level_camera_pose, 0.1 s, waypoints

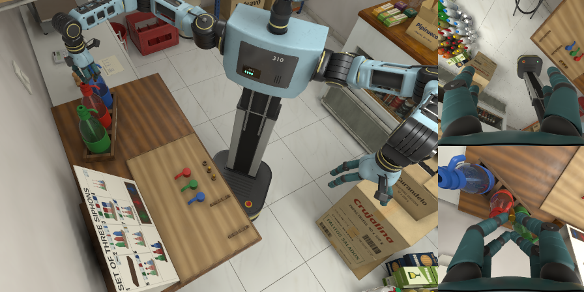R -445 822 818, 1 100 -1, 82 -1 -58, 6, tips 19 -10 131, 19 13 131, -19 4 131, -19 -7 131. L 405 660 314, 0 100 0, -94 0 35, 112, tips 19 66 131, 19 -66 131, -19 -66 131, -19 66 131. Base. Camera 1165, 5 84 54, 100 -7 0
R389705454501600499582499442006t500500500i500500500m500500500r500500500 L601665328500600500406500535112t500500500i500500500m500500500r500500500 B500500500

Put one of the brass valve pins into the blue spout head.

R371702478500600500581500441000t500510495i500484493m500485492r500515493
